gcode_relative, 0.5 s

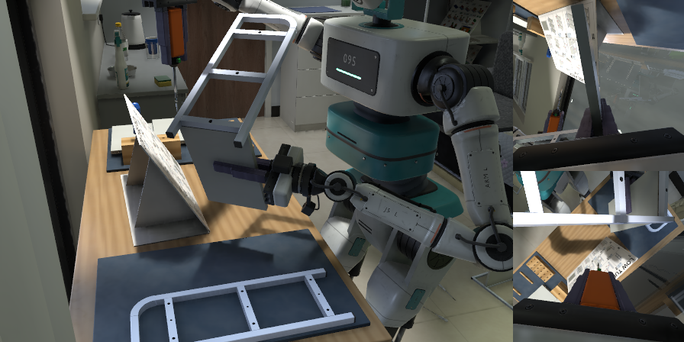R 501 -210 428, 0 0 -100, 87 50 0, 42. L 477 27 246, 72 -70 4, 64 64 -43, 12. Base. Camera 797 914 675, -37 -82 -43, -91 41 0

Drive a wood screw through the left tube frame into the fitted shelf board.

T1 G91 G1 X0.0 Y0.0 Z0.0 A0.0 B0.0 C0.0 S32.2
T2 G91 G1 X-20.4 Y16.0 Z-67.2 A17.0 B-17.1 C3.0 S0.1
